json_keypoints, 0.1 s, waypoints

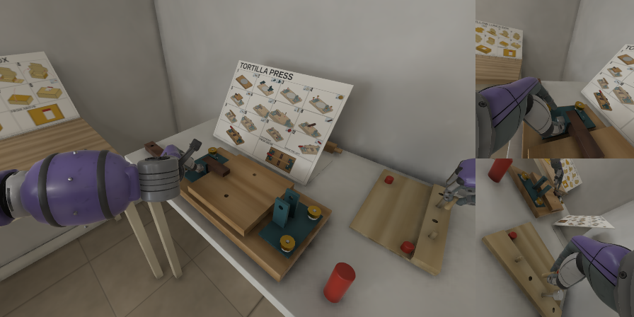R 609 -351 101, 37 -8 -92, 30 95 4, 0, tips 16 36 124, 16 56 126, 6 45 63, -10 43 56. L 608 258 79, 66 -27 -70, -48 -87 -12, 17, tips 15 -24 124, 15 -69 126, 6 -44 74, -10 -40 66. Base. Camera 179 22 444, 78 20 -59, 25 -97 0
{"right": {"points": [564.7, -341.1, 211.6, 606.3, -360.2, 100.3, 612.3, -341.2, 101.1], "thumb": [15.8, 36.2, 124.4], "index": [16.1, 55.6, 125.7], "middle": [6.3, 44.9, 62.7], "ring": [-9.9, 42.8, 55.5]}, "left": {"points": [528.4, 290.7, 163.0, 598.9, 241.8, 77.1, 616.8, 273.9, 81.5], "thumb": [15.0, -24.4, 124.1], "index": [15.4, -69.2, 125.6], "middle": [6.2, -43.7, 73.9], "ring": [-9.8, -40.2, 66.0]}, "base": [0.0, 0.0, 0.000]}

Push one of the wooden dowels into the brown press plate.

{"right": {"points": [569.9, -247.8, 212.8, 611.2, -266.3, 101.2, 617.3, -247.3, 102.1], "thumb": [18.0, 50.1, 119.4], "index": [18.5, 41.9, 120.7], "middle": [6.3, 44.9, 62.6], "ring": [-9.8, 42.9, 55.4]}, "left": {"points": [528.8, 290.8, 162.0, 599.4, 241.9, 76.1, 617.2, 273.9, 80.5], "thumb": [15.1, -24.5, 124.1], "index": [15.3, -68.9, 125.5], "middle": [6.1, -43.9, 74.1], "ring": [-9.8, -40.2, 66.1]}, "base": [-0.3, 0.0, 0.000]}
